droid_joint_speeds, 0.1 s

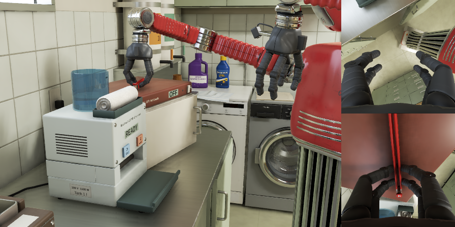R joints 121 60 -104 75 103 -99 -126, 544 -470 288, 9 6 -99, -78 63 -3, 8, tips 18 -13 144, 18 11 143, -18 12 144, -18 -12 144. L joints 127 36 -96 97 -53 94 -101, 440 115 359, -5 -16 -99, -96 -26 9, 78, tips 19 47 146, 18 -47 147, -18 -47 146, -18 46 146. Torso joints 477. Camera 1122 782 527, -48 -84 -25, -87 50 0

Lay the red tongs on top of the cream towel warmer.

[0.00, 0.00, 0.00, 0.00, 0.00, 0.00, 0.00, 1.00, 0.000, -0.069, 0.034, 0.000, 0.103, 0.074, 0.000, 0.123, 0.094, 0.000, -0.137, 0.098, 0.00, 0.00, 0.00, 0.00, 0.00, 0.00, 0.00, 0.38, 0.000, 0.000, 0.000, 0.000, 0.000, 0.000, 0.000, 0.000, 0.000, 0.000, 0.000, 0.000, 0.000]
